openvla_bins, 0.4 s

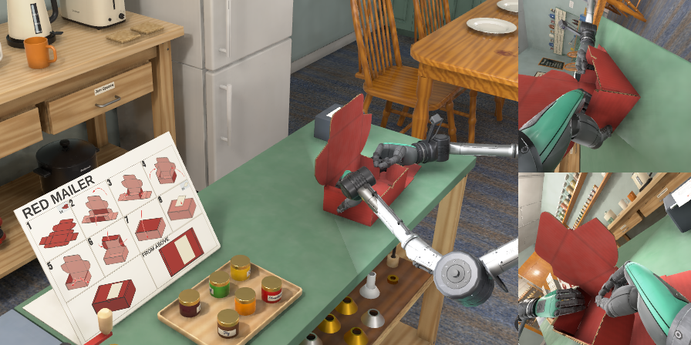R 325 -20 1867, -53 48 -69, -85 -30 44, 0, tips 18 38 124, 17 52 124, 6 44 70, -10 41 62, -22 39 56. L 213 87 1754, -40 54 74, -57 49 -66, 11, tips 15 -36 122, 20 -62 124, 4 -61 124, -12 -61 121, -27 -63 109. Base. Camera 1805, 1 -86 -50

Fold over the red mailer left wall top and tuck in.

128 128 128 128 128 128 0 128 126 128 128 129 128 128 128 128 128 128 129 128 128 128 127 137 133 132 126 132 1 128 128 128 128 128 128 128 128 128 128 128 128 128 128 128 128 128 128
